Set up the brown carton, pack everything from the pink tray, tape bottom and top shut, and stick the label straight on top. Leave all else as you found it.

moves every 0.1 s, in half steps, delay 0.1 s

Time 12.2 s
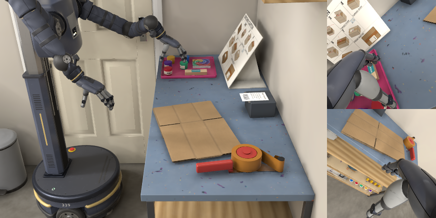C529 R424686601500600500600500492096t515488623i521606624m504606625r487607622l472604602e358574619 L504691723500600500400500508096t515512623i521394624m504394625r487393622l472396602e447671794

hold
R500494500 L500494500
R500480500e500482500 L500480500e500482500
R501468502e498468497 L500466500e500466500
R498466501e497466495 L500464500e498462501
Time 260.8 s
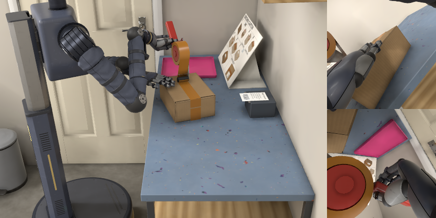C529 R505658701597499526482570569017t515528625i521558625m504561625r488562622l473561610e465687615 L484710657546586480421551535029t556396574i527357596m504348604r482355598l460376585e389700732

R486502559e528468530 L508526493
R494502530e513486513 L504524504500500500500i500500501m500499499l500501500
R500502506 L502524504m500501501
Ri499491497m499496499r499498499l499493498 Lm500501501
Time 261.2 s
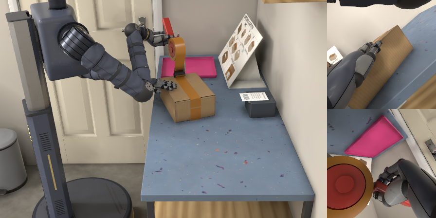C529 R502658711597499526482570569017t515527625i521558625m504561625r488562622l473561610e470682620 L485713655551584481422554530031t556396574i527355595m505345600r483354596l461375583e388701729

Li500501501m499500500r500502502l499502502
Li500502502m500501501l499502502
Lm500502502l499503502
R502502506498500500500 Lm500501500r500502502
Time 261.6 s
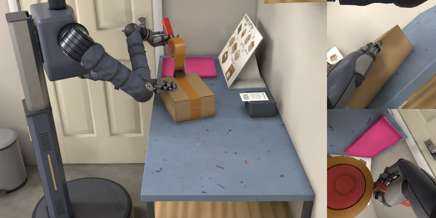C529 R502658711596499527481569570017t515527625i521558625m503561626r487562621l473561610e470682620 L486713655551584481422555531031t556396574i527355595m504345600r483354596l460375583e388702729

R499500516488502499500t512534486i500493497 Li500503503m500502502l499503502
R499496518482502497500 Li500504504r500502502l499503501
R501492512478504496500t510532487i499491497 Ll499503502
R502492502473504494500i499489497 Lr500503503l499503501
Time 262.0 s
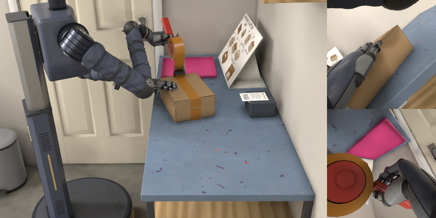C529 R501657713597500526484576563017t518529625i521561625m503561626r487562621l473559609e471679625 L486713655552584481422555530030t556396574i527355595m504346601r482354596l460375583e388702729

R502488496473504494500t506529488i499487496m501495498 Lm500502503l499504503
R502486496473504494500t504527489i500485495r501498499 Lm500503504l500506505
R504486496472504494500i499482494m501494498 Ll499503503
R502484500472504494500t500523490i499480493m500493497 Li499504505r500503504l500503504
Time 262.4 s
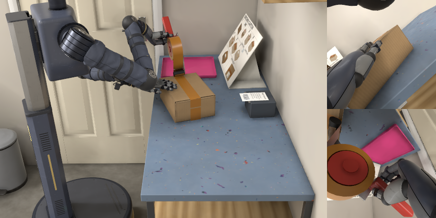C529 R501655713597499522490588546015t523534624i521565627m504562626r487560621l472555608e474673631 L486713655552583481422555530031t556396574i527355595m504345601r482354596l460376582e388702729

R500480504472504494500t498523490l501502501 Li499504505r500504504
R497482514478502496500t496522491 Lr500504505
R494494530488500497500t492521491i501479493m501496498e506466530 Li499505506l500503505
R493506541494498498500t487520492i502480494m501499499e510462525 Li499506507m500503504r500504505
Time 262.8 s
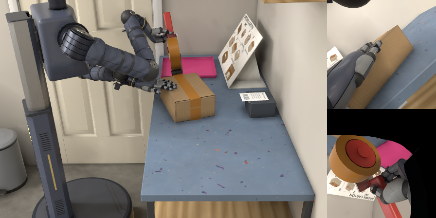C529 R501652715598499520495596527010t530538622i518567627m504558625r488559620l473556609e477664639 L486713655552583481422555530030t556396574i527355595m504346601r482354596l460376583e387701729

R491512545498498498500e510466521 Ll500504505
R491520541498498498500t485519492e505472520 Lm500503503r500504505
R493526537496498498500t485519492i501478493m500497499e503474518 Lm500503503
R496524526t484519492e503480512 Lm500502501l500504504
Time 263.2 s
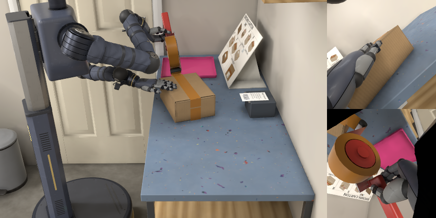C529 R499655724598498521497597525012t528538622i519569627m504560625r488559620l473556609e478658643 L486713655552583481423556530030t556396574i527356596m504347602r482355597l460377584e387701729

R499512512e502490506 Lm500503502
Rt484519492m500495498 Li499506506r499503503l500504505
Rt484519492 Lm500504504
Rt484519491i501476492m501493497
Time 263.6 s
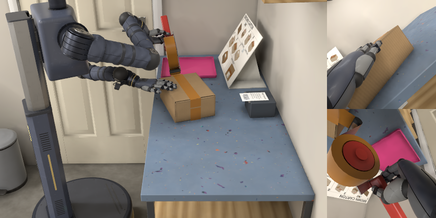C529 R498658726598498522497597525013t525537623i519569627m504562626r488559620l473556609e478657644 L486713655552583481423556530029t556396574i527356596m504347602r482355598l460377584e387701729

R502500500 Lr500504504
Rt485519491i501475492 Lm500504504
R500510506494500498500 Lm500504505
R499524516488498497500e501484512 Lr500503503
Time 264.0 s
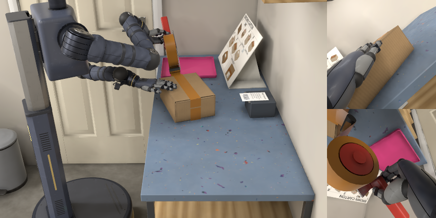C529 R498658726598498522497597524014t521536623i520568627m504563626r488559620l473556609e478657644 L486712655552583481423556530029t556396574i527357597m504348602r482356598l460377585e387701729

R498536522486498497500e503474516
R499542520486500497500e503472516 Lm500502503
R501546514488500497500 Lm500502502
R500546506488500497500 Lm500502502
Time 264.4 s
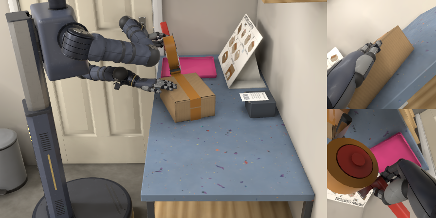C529 R498665730597497523499599517015t520535623i520567627m504563626r488560620l473556609e478653647 L486712655552583481423556530029t556396574i527357597m504347603r482356598l460377585e387701729

R500544502484500497500
R502536498480500497500
R502524496476500496500 Lr500502503l501504504
R502512496470500496500 Lm500501502
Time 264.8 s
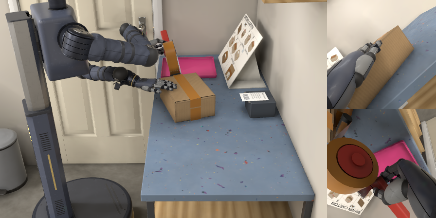C529 R498675731597497523502600504015t520535623i520567627m504563626r488560620l473556609e475654650 L486713655552583481423556530029t556396574i527357597m504347602r482356598l460377585e387701729

R502502498466500494500t487520491i501479493
R502500498466500494500 Li499505506r499502502
R504500496466502494500 Lr499503503
R504500494464502495500 Lm500501501
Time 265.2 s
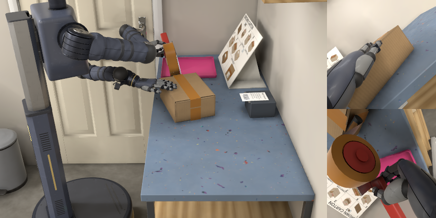C529 R497676731597498524506598482014t523535623i519568627m504561626r488559620l473556609e473651655 L486713655552583481423556530030t556396574i527356596m504346602r483355597l460377584e387701729

R504504494470502494500 Li499506507r499503502l500505505
R505514492482502497500t483521491i502478493m500497498 Li499505506
R505522490 Li499506507m500501500
R507522487494504500500 Li499507507r499504504
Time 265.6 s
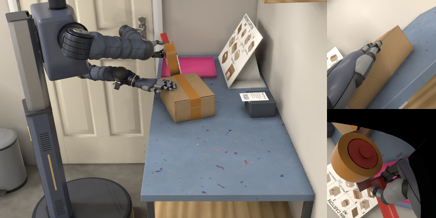C529 R497678731597499524509594468013t527535623i519568627m504558625r488559620l473556609e471651657 L486713655552583480423556530030t556396574i527356597m505346602r482355597l460377585e388701729

R507516489 Li499508508r500503504
R505510492 Lm500502502l500505506
Li499505505m500503503r500503504l500506506
Lr500502503l500505505
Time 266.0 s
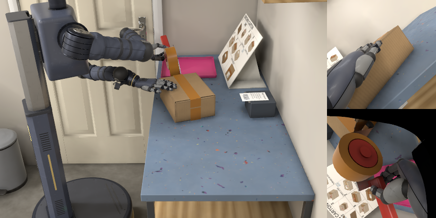C529 R498681730597500523508594468012t528536623i519568627m504558624r488559620l473556609e471652657 L486712655552583480423556530029t556396574i527357597m505347602r482356598l460377585e387701729

hold
R505494486500502500500 Lm500503503l500505505
R508480475510502503500 Lr500502502
R512470467516502505500 Lr499501501l500506506
